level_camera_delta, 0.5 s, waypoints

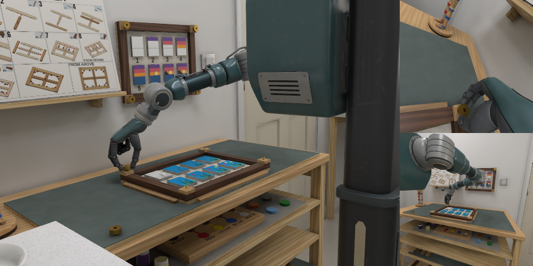R -226 291 1050, 0 100 0, -98 0 -18, 18, tips 13 31 124, 24 64 125, 6 63 125, -9 41 57, -21 41 52. Base. Camera 357, -1 19 98, 100 4 0

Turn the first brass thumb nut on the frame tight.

R500500499500597499485t505518495i499491497m500491496r500500500l500500500 B500501500
